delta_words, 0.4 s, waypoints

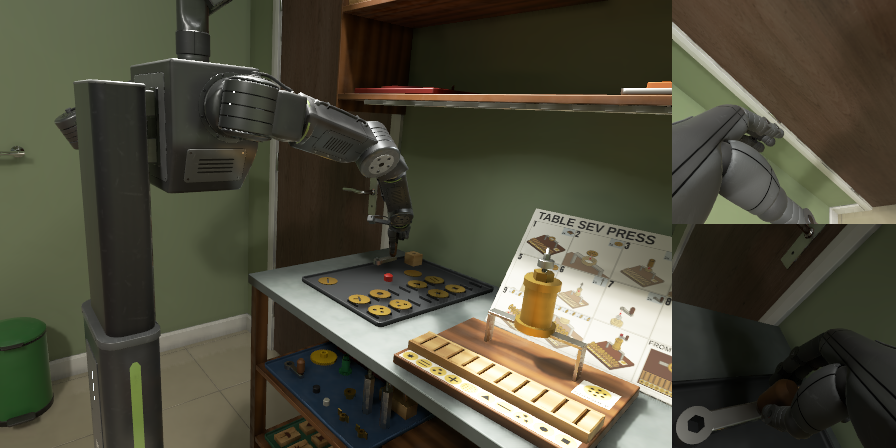R 199 394 1324, 4 98 20, 17 -21 96, 16, tips 13 24 104, 20 52 105, 6 53 105, -8 36 47, -18 35 43. L -463 64 1566, 16 94 30, -44 34 -83, 81, tips 13 10 103, 18 -89 104, 3 -90 105, -11 -90 102, -24 -88 86. Base. Camera 1304, 1 24 97, 100 -6 0

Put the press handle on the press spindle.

R right 48 up 71 near 117 tipnear 1 cw 17 close 15t501517494i499493498m500491496r500500500l501499501 L right 0 B500500500
